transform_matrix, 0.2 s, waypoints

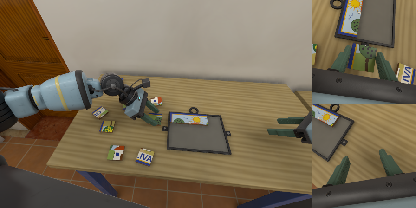R 540 -323 107, 41 51 -76, 77 -64 -1, 64. L 507 107 71, 8 -68 -73, -99 -12 0, 54. Base. Head 14 47. Camera 168 19 520, 66 16 -73, 24 -97 0
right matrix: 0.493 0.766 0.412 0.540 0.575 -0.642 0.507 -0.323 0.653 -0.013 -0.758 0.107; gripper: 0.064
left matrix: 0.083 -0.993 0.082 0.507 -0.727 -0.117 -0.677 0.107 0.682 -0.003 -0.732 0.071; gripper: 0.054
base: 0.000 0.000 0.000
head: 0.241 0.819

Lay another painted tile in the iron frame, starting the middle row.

left matrix: 0.200 -0.960 0.195 0.507 -0.697 -0.279 -0.660 0.097 0.688 -0.004 -0.726 0.072; gripper: 0.044
